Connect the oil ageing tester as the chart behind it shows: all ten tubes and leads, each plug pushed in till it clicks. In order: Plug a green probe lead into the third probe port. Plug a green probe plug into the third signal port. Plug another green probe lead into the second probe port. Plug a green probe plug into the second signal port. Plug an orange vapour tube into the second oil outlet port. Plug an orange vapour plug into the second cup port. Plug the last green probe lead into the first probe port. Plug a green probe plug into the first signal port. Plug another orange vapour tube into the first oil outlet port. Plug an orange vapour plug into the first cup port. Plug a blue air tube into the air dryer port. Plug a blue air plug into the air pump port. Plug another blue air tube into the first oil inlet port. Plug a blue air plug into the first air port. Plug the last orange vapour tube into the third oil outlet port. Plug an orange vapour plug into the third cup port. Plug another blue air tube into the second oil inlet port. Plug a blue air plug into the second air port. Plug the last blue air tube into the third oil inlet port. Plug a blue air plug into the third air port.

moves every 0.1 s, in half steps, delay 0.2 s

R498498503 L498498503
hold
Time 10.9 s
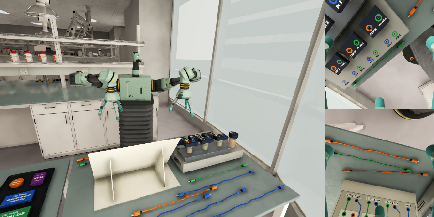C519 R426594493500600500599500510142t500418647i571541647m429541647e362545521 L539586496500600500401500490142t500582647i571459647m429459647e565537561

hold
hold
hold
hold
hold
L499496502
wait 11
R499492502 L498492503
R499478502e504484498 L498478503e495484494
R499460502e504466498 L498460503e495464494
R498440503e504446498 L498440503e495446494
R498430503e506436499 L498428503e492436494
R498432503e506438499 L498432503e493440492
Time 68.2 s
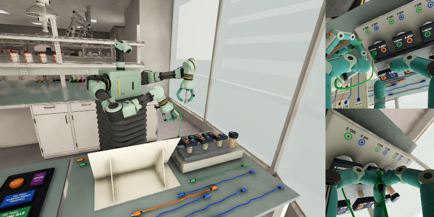C519 R526604504549583526575445536008t500487632i511506631m490505631e442574449 L543574506494600497588507548032t500524633i521488633m479488633e551533576

L527492514499506502500t500499500
R496502499498500503500 L555484524499510502500
R494510498495500509500 L577478534500512503500
R492522497488500519500 L578478533500512503500
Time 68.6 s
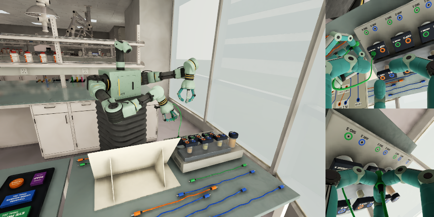C519 R526604504549583526575445536008t500487632i511506631m490505631e442573449 L547573507494600496589507546030t500523633i520488633m480489633e551532578

R489534494484500528500 L562482528499510502500
R488542493478498536500 L535488517
R483550492477498540500 L514492508
R483552492477500540500
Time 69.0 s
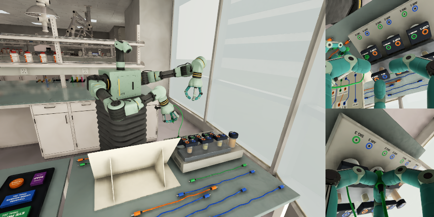C519 R524610503537591520581458540008t500487632i511506631m490505631e446569451 L558571512492600496591509540030t500523633i520488632m480489633e551529581

R485558491479500537500
R486570492482500529500
R492580494487500520500
R503582500
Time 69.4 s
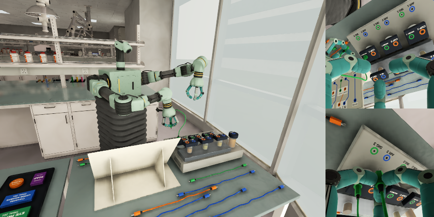C519 R522621501516598508588483544008t500488632i511506631m490505631e453565457 L559570512492600496591509540030t500523633i520488632m480489633e551529582

R518574506
R523556510
R523536510500500500500t500515486i481489484m519493485
R512518507
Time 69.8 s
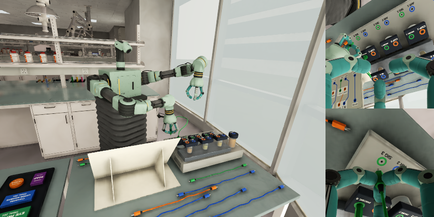C519 R524633502512599506588486545008t500488632i511506631m490505631e456571462 L559570512492600496591508540030t500523633i520488632m480489633e551529582

hold
hold
hold
hold
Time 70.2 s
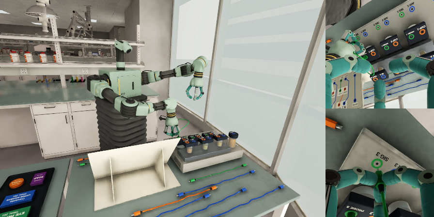C519 R526635503512599506588487545008t500488631i511506631m490506631e458573464 L559570512492600496591509540030t500523633i520488632m480489633e551529582

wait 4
R496502499 L496496499
R494508501500500497500
R494512501
R496512502
R497512500
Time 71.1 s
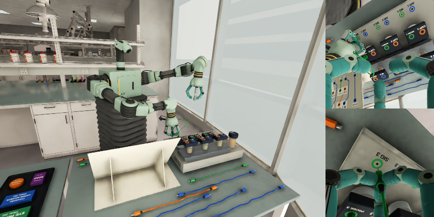C519 R526636503513599506588486545008t500488631i511506631m490506631e457574464 L559570512492600496591509540030t500523633i520488632m480489633e551529581

R497512500
R497512500
R497510500
R497510500
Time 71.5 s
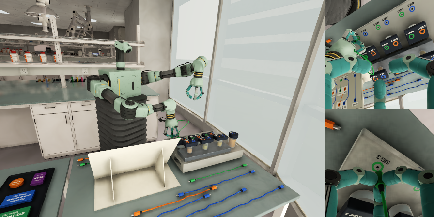C519 R526638503513599505588486545008t500488631i511506631m490506631e457575464 L559570512492600496591509540030t500523633i520488632m480489633e551529581

R497508500m520493486
R496506499
hold
hold
